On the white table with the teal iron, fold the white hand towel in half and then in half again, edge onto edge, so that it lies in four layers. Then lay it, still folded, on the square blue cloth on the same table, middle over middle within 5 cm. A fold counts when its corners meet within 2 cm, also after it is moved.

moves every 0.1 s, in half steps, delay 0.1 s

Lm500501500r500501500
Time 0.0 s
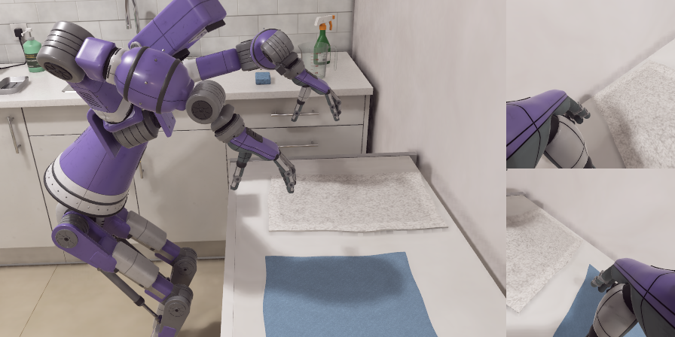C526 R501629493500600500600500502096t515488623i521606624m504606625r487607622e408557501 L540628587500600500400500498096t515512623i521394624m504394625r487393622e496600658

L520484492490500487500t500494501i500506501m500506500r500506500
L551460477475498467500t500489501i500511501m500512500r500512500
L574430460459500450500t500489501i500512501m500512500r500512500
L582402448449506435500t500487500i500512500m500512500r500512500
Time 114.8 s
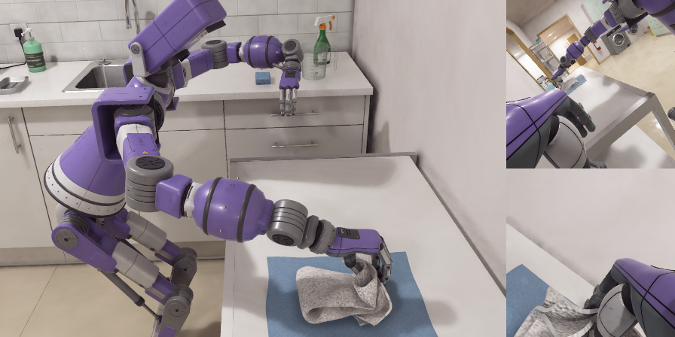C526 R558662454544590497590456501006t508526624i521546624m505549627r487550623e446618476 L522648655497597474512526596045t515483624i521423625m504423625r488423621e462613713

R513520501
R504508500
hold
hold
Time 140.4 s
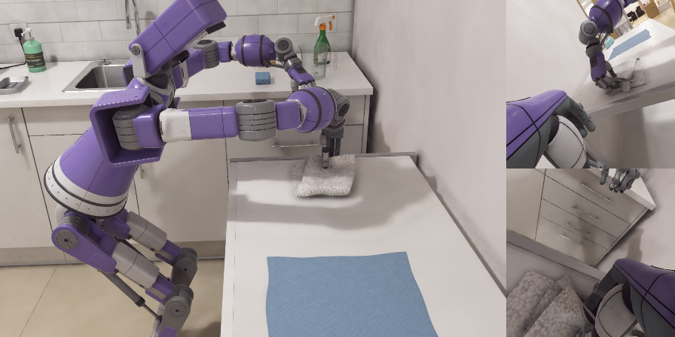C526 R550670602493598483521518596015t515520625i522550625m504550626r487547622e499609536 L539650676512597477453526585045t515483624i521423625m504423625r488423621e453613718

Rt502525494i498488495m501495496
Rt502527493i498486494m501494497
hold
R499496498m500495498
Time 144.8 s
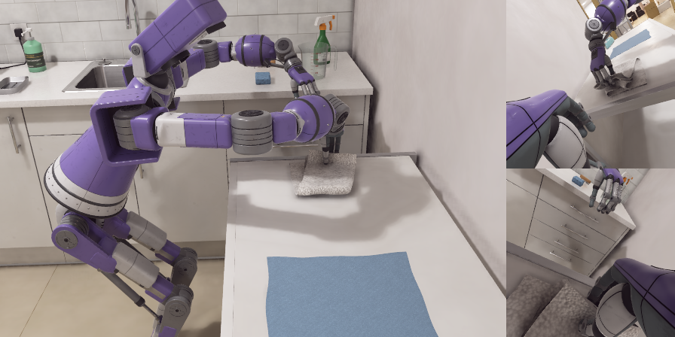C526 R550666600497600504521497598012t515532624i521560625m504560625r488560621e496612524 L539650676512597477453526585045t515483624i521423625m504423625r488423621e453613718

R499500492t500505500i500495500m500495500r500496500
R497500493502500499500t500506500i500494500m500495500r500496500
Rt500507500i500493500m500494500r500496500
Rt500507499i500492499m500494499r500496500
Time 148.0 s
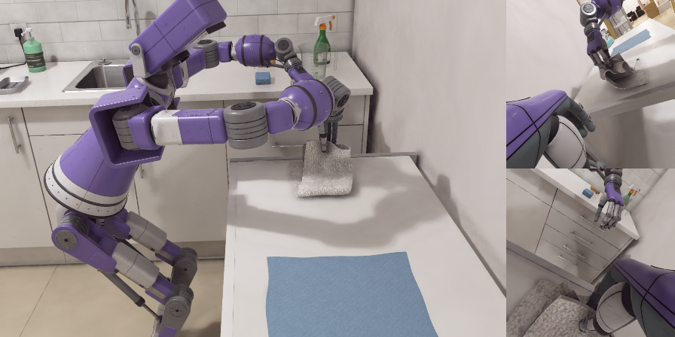C526 R547652592498600500512500599004t514534626i519554626m503552626r488548622e493605519 L540650676512597477453526585045t515483624i521423625m504423625r488423621e453613718

hold
hold
hold
R483502501504496498500
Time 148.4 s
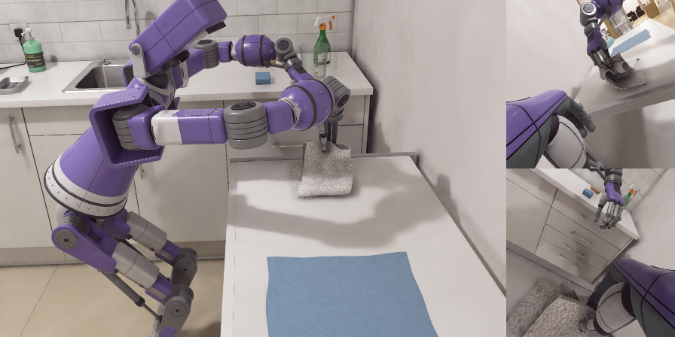C526 R547652592498600500512500599004t514534626i519554626m503552626r488548622e493605519 L540650676512597477453526585045t515483624i521423625m504423625r488423621e453613718

R464504502509492496500
R451506503514490496500
R453510507516490498500
R464516508521492498500
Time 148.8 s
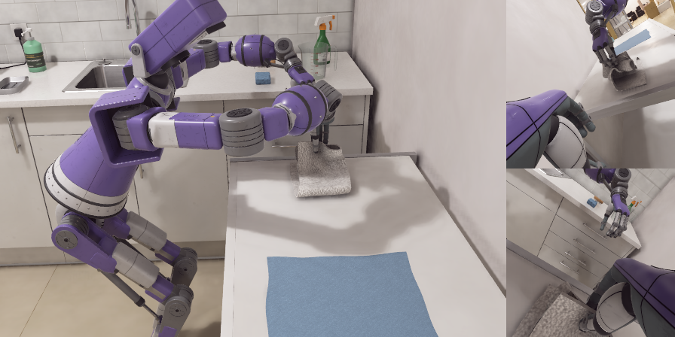C526 R539653593500600509506491599004t515534626i519554627m503552626r488548622e490609512 L539650676512597477453526585045t515483624i521423625m504423625r488423621e453613718

R479520511526496496500e485534469
R488526514533498495500
R494528516533500497500i501482493
R497528514531502496500
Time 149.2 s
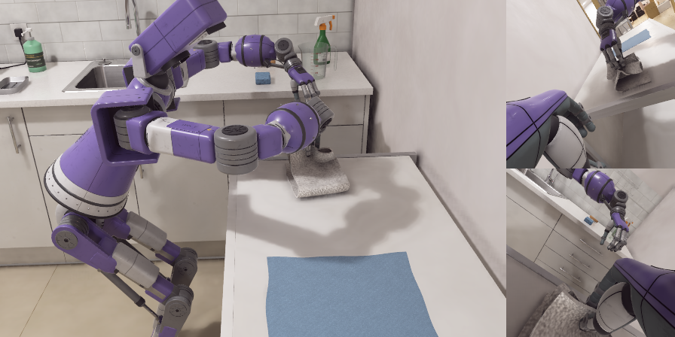C526 R535658597503596529503471596004t515535626i520555627m503553626r487548622e487618506 L539650676512597477453526585045t515483624i521423625m504423625r488423621e453613718

R499522513524502496500
R498522512516500498500
R499522513
R501522513
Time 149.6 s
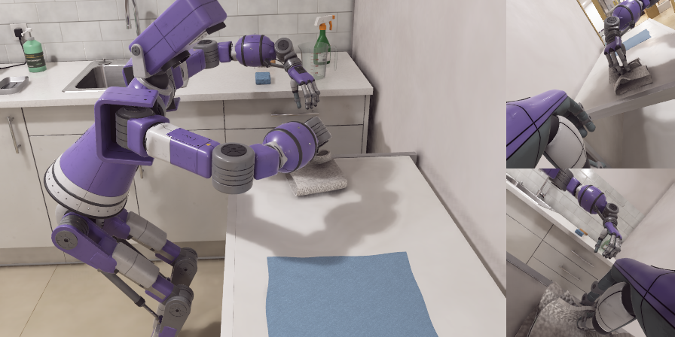C526 R535662600505591540503459591003t517535626i527553627m503552626r487549622e485625504 L540650676512597477453526585045t515483624i521423625m504423625r488423621e453613718

R500520511
R500514506
hold
Ri493484494
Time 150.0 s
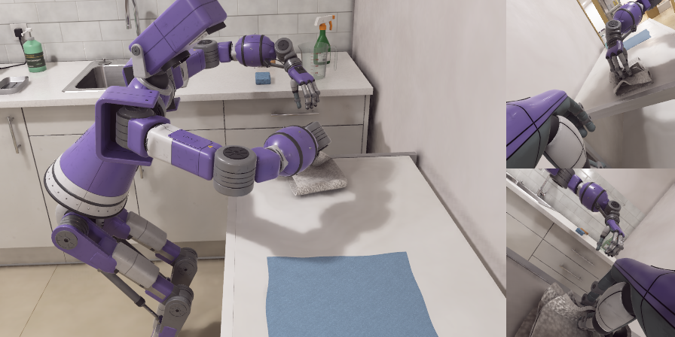C526 R535665601505591540503459591003t517535626i527553627m503552626r487549622e486627506 L540650676512597477453526585045t515483624i521423625m504423625r488423621e453613718

hold
hold
hold
Ri496484493
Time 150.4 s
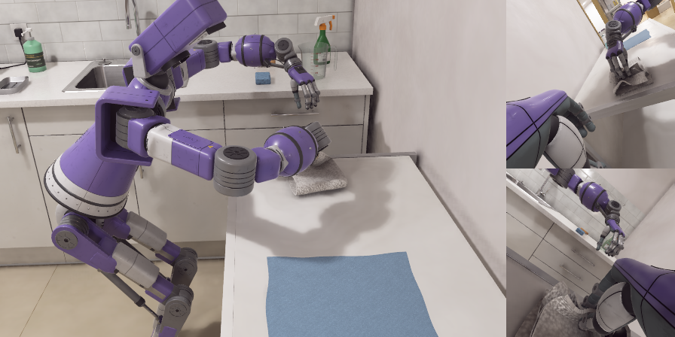C526 R535665601505591540503460591003t516535626i524553626m503552626r488548622e486627506 L540650676512597477453526585045t515483624i521423625m504423625r488423621e453613718

hold
hold
hold
hold
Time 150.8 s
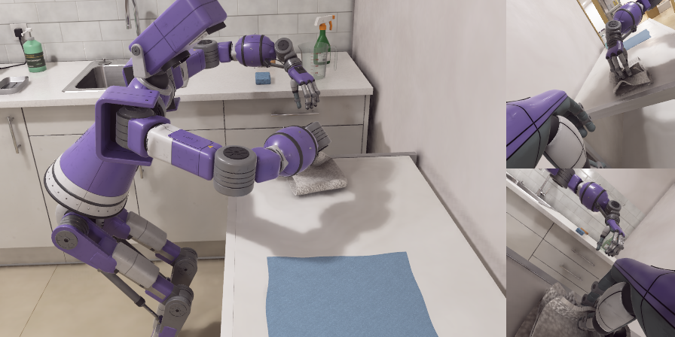C526 R535665601505591540503460591002t517535626i526553626m503552626r488548622e486627506 L540650676512597477453526585045t515483624i521423625m504423625r488423621e453613718

hold
hold
Ri493484494
hold
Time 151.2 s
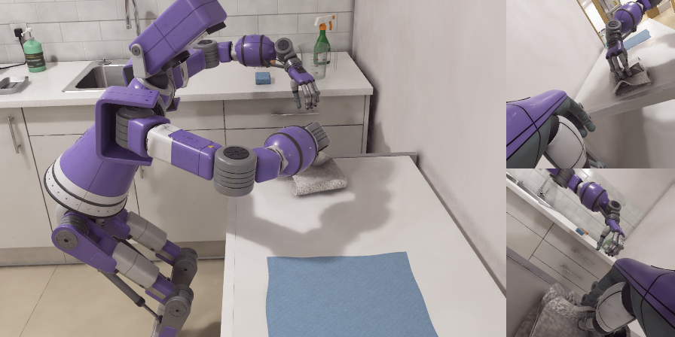C526 R535665601505591540503460591003t516535626i525553627m503552626r488548622e486627506 L540650676512597477453526585045t515483624i521423625m504423625r488423621e453613718

hold
Ri500482493
hold
hold
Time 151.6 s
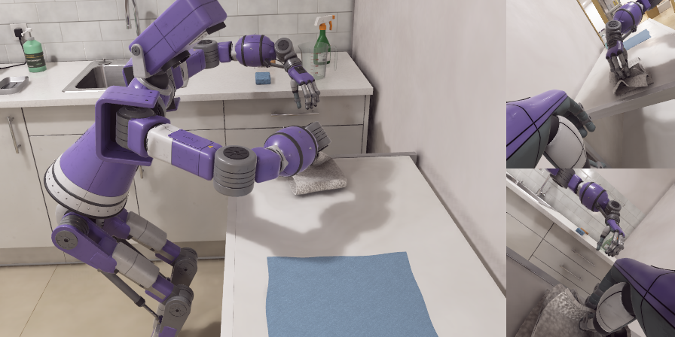C526 R535665601505591540503460591002t516535626i527551626m503553626r488548622e486627506 L540650676512597477453526585045t515483624i521423625m504423625r488423621e453613718

Ri493486494m501491496
Ri492489495
Ri493488495
Rt504528490
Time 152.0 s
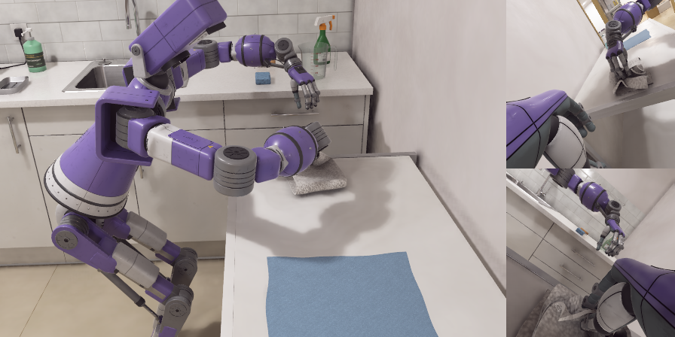C526 R535665601505591540503460591001t512536626i522552626m503552626r488547622e486627506 L540650676512597477453526585045t515483624i521423625m504423625r488423621e453613718

Ri498484494
hold
hold
Ri493488495
